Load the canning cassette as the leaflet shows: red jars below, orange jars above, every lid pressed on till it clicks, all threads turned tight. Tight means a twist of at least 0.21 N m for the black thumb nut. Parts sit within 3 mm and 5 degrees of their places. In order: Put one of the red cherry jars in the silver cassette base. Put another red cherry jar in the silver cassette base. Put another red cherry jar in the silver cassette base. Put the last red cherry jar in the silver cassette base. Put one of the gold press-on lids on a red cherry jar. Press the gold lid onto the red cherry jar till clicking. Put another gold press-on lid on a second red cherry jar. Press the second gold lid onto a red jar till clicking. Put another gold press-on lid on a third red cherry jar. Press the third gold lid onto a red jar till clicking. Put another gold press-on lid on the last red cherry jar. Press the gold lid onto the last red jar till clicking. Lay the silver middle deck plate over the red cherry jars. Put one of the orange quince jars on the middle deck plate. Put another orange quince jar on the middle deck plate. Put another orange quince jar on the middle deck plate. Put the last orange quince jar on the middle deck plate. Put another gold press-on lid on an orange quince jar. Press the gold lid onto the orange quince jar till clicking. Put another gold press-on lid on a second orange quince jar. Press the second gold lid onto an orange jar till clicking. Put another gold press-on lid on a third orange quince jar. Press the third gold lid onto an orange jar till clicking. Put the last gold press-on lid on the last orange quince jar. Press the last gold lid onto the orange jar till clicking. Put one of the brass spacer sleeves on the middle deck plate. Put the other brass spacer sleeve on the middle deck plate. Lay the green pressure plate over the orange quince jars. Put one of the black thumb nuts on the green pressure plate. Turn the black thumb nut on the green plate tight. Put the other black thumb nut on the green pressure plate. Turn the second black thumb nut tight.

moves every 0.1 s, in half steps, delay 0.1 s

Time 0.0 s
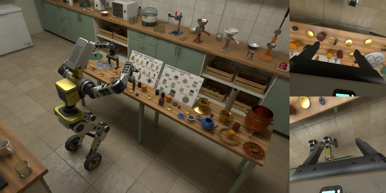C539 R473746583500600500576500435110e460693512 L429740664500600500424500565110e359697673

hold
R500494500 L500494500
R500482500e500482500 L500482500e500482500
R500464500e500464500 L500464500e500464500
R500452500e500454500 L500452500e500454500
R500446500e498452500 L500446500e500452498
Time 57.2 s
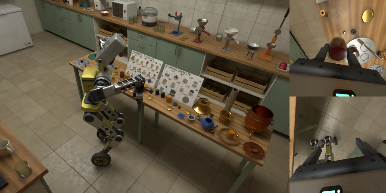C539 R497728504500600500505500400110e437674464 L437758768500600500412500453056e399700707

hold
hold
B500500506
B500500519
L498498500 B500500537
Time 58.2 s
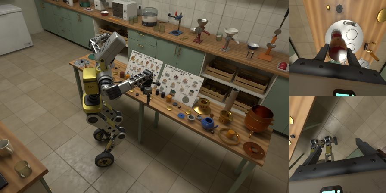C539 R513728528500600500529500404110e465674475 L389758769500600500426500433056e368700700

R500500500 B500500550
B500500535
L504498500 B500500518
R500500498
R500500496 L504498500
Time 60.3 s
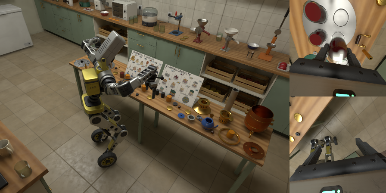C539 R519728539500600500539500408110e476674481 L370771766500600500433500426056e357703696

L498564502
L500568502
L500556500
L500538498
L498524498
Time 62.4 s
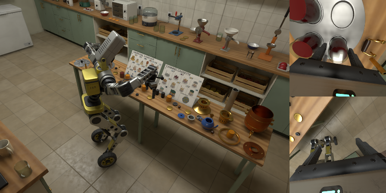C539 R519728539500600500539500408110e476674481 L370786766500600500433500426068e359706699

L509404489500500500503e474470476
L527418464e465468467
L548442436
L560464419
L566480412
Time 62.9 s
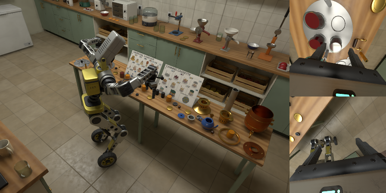C539 R519728539500600500539500408110e476674481 L377766756500600500433500426071e350696689

L571490410
L574492413
L580498417e495490489
L586506422e504498502
L591514428e513502515
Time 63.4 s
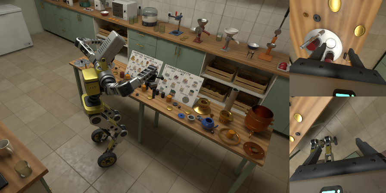C539 R519728539500600500539500408110e476674481 L396763734500600501433500426071e347691684

L593518432e521510528
L592520438e533520539
L594524440e538530546
L596526445
L597528447
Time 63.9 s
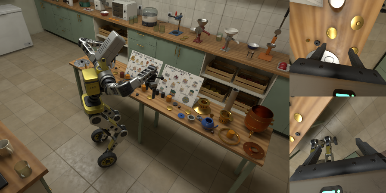C539 R519728539500600500539500408110e476674481 L421768717500600500433500426071e356697695

L595530449
L593528454
L576524463
L555518475500498500500
L527510486
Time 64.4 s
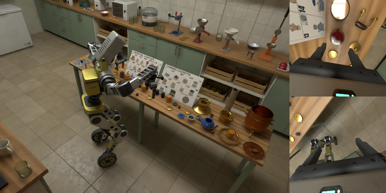C539 R519728539500600500539500408110e476674481 L443775705500600500433500426071e373714706

hold
hold
L500500500
hold
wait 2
L500520502
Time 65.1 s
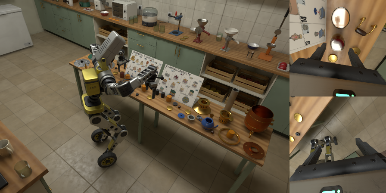C539 R519728539500600500539500408110e476674481 L446776704500600500434500425071e374715707

L498540502
L498556502
L500560500
L500552500
L500536500
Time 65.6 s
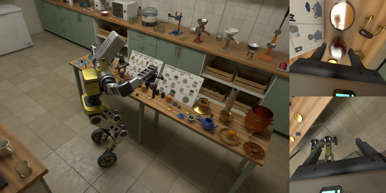C539 R519728539500600500539500408110e476674481 L445789704500600500434500425071e376718707

L500518500
hold
hold
L500500500500500500460
L500500500500500500460
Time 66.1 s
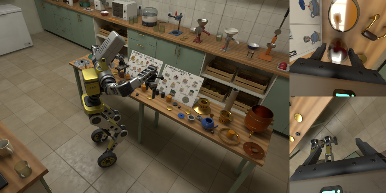C539 R519728539500600500539500408110e476674481 L445792704500600500434500425060e376718707

L500500500500500500460
L500500500500500500490
L500500500500500500490
L500500500500500500490
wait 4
L500472500
L500442500
L500412500
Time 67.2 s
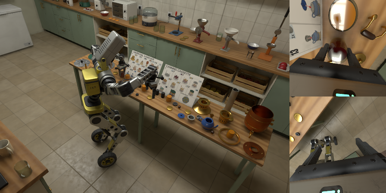C539 R519728539500600500539500408110e476674481 L445786704500600500434500425057e375717707

L494398501
L465410505
L431434508
L405464509e417420444
L392486512e412422428
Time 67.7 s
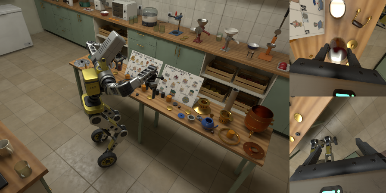C539 R519728539500600500539500408110e476674481 L433767706500600500433500425057e362702699

L390498518e421432420
L389498524
L396498539
L404498555
L419500575
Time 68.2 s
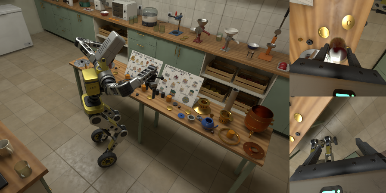C539 R519728539500600500539500408110e476675481 L405767714500600500434500425057e345689681

L432498588
L447498597
L458498605e515526534
L466500607e524534544
L470504602
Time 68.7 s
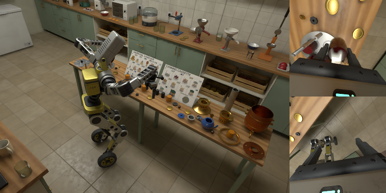C539 R519728539500600500539500408110e476674481 L391767740500600499434500425057e348694686

L479512578
L485518551
L494512526
L499504508
hold
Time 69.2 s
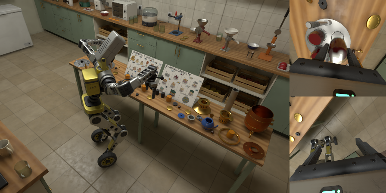C539 R519728539500600500539500408110e476674481 L387770753500600500434500425057e352698692

hold
L500498500
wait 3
L500520500
L500544500
L502564500
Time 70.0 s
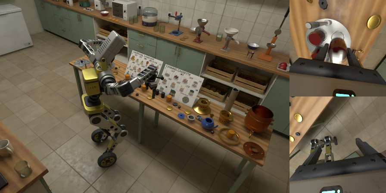C539 R519728539500600500539500408110e476674481 L387773753500600500434500425057e353699693

L500568500
L500556498
L500536498
L500524500
L500520500500500500511
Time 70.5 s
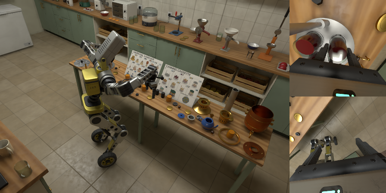C539 R519728539500600500539500408110e476674481 L387787753500600500434500425057e356702696

L500512500
hold
hold
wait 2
L500476500
L500448500
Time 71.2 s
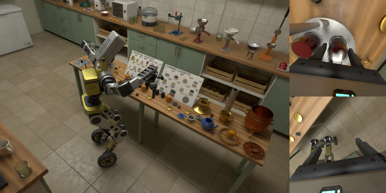C539 R519728539500600500539500408110e476674481 L387789753500600500433500425068e356702696

L500418500e480484480
L502400500
L508394499
L518396496500500500503
L533398493
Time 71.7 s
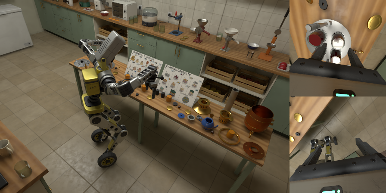C539 R519728539500600500539500408110e476674481 L388765752500600500433500425069e352697691

L547402492
L559410489
L571420489e530510527
L582430487e541518536
L586438486e551506537
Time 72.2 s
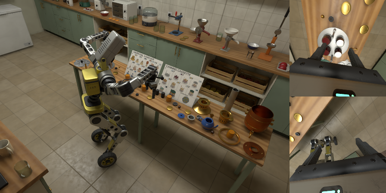C539 R519728539500600500539500408110e476674481 L403741750500600500433500425071e358697696

L584452486e552492529
L580464487e552496527
L576472487e550496525
L571478489e547470512
L571478489e546442498
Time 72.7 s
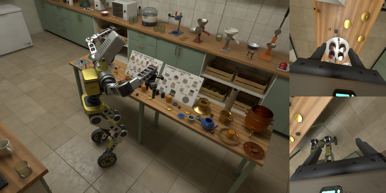C539 R519727539500600500539500408110e476674481 L424729746499600500433499425071e372693702

L569480488
L561486490
L543492494
L520496498
hold
